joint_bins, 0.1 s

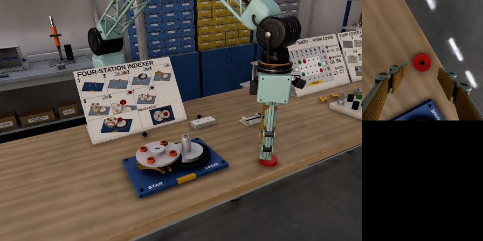R joints -19 56 71 0 54 147, 937 311 67, -1 -1 -100, 79 -61 0, 84. Torso joints 100. Camera 1469 -189 494, -84 34 -43, 41 91 -6

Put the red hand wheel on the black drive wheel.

128 130 126 128 129 132 121 128
